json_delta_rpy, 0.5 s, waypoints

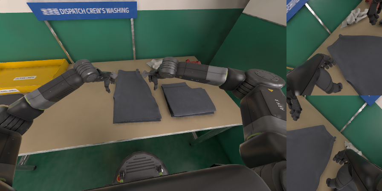R 528 -137 104, 0 0 -100, 99 15 0, 61, tips 15 9 124, 21 85 126, 4 85 125, -12 86 121, -27 87 110. L 544 128 104, 0 0 -100, -97 26 0, 62, tips 15 -8 124, 21 -85 125, 4 -85 125, -13 -86 122, -27 -88 109. Base. Head -8 48. Camera 104 -11 545, 61 -9 -79, -14 -99 1

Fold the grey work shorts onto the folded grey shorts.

{"right": {"position": {"x": 0.1, "y": 25.6, "z": -70.7}, "rotation": {"roll": 0.0, "pitch": -0.3, "yaw": 0.2}, "thumb": {"thumb_x": 0.1, "thumb_y": -0.2, "thumb_z": 0.0}, "index": {"index_x": 0.0, "index_y": -0.2, "index_z": 0.0}, "middle": {"middle_x": 0.1, "middle_y": -0.2, "middle_z": 0.0}, "ring": {"ring_x": 0.0, "ring_y": -0.2, "ring_z": 0.0}, "little": {"little_x": -1.0, "little_y": 3.0, "little_z": -1.0}}, "left": {"position": {"x": 0.1, "y": -26.7, "z": -71.1}, "rotation": {"roll": 0.0, "pitch": -0.2, "yaw": -0.6}, "thumb": {"thumb_x": 0.1, "thumb_y": 0.4, "thumb_z": 0.0}, "index": {"index_x": 0.0, "index_y": -0.1, "index_z": 0.0}, "middle": {"middle_x": 0.0, "middle_y": 0.5, "middle_z": 0.0}, "ring": {"ring_x": 0.0, "ring_y": 0.2, "ring_z": 0.0}, "little": {"little_x": 0.0, "little_y": 0.2, "little_z": 0.0}}, "base": {"forward": 0.1, "left": 0.1, "turn_left": 0.0}}
